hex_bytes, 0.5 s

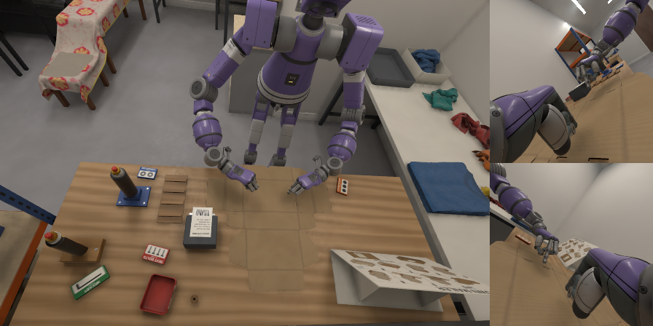R 145 868 422, 51 81 -29, 71 -59 -40, 0, tips 21 44 81, 18 48 125, 6 44 74, -10 41 67. L 313 895 425, -51 81 -30, 69 59 41, 0, tips 21 -44 81, 17 -48 125, 6 -43 74, -10 -41 66. Base. Camera 937, 10 84 53, 99 -12 0

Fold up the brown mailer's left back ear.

7FE6B89BC800800800FFF8008008008008008008008008008008008007FE872897800800800FFF800800800800800800800800800800800800800800800
